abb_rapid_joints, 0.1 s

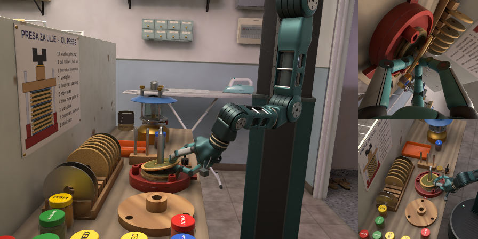R joints 36 -5 102 -22 -85 63, 268 -333 52, -14 -89 -43, -7 -42 90, 10, tips 0 -20 152, 9 5 151, -9 5 150. Torso joints 739. Base. Camera 1172 -85 374, -95 -25 -20, -26 96 4
MoveAbsJ [35.9,-5.5,101.5,-21.9,-84.7,63.0], vmax, fine, tool0;
g_MoveTo 10.4;
Set_thumb [0.0,-20.1,152.4];
Set_index [8.7,5.0,150.8];
Set_middle [-9.0,5.2,150.3];
Set_torso [738.7];
Set_base [0.0,0.0,0.0];

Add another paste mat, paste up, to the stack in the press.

MoveAbsJ [35.9,-5.5,101.6,-21.9,-84.7,62.9], vmax, fine, tool0;
g_MoveTo 15.1;
Set_thumb [0.0,-21.6,151.7];
Set_index [10.2,5.9,150.8];
Set_middle [-10.5,6.1,150.3];
